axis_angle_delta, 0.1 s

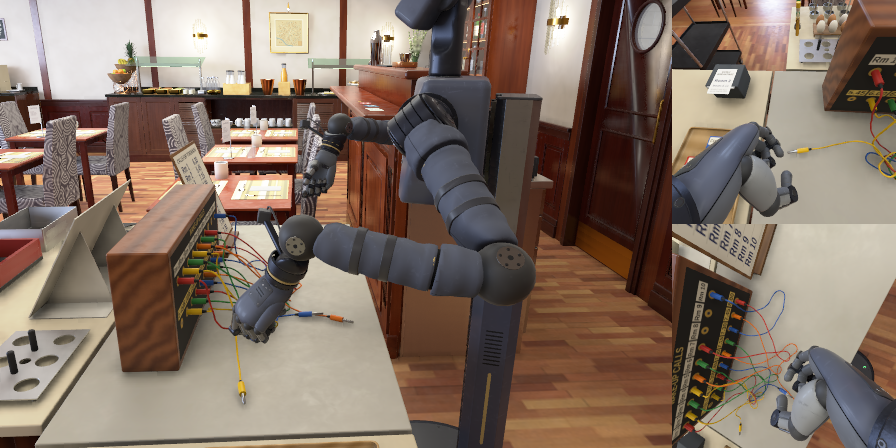R 419 -108 285, 14 90 -41, 25 -43 -87, 11, tips 17 29 106, 17 66 108, 6 43 74, -10 41 66, -21 39 59. L 313 440 171, 5 -54 -84, -67 -64 37, 11, tips 18 -29 107, 18 -66 107, 6 -43 74, -10 -41 66, -21 -39 60. Camera -26 1197 635, 25 -92 -31, -96 -26 1

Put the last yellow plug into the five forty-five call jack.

right position: 0.0 0.0 0.0; gripper: 1.1; thumb: 0.0 0.0 0.0; index: -0.1 0.0 0.0; middle: 0.0 0.1 -0.1; ring: 0.0 0.0 0.0; little: 0.1 0.0 0.0
left position: 0.4 -0.2 -0.5; rotation: 0.12 -0.13 -0.98 9.2; gripper: 1.1; thumb: 0.0 0.0 0.0; index: 0.0 0.1 0.0; middle: 0.0 0.0 0.0; ring: 0.0 0.0 0.0; little: 0.0 0.0 0.0
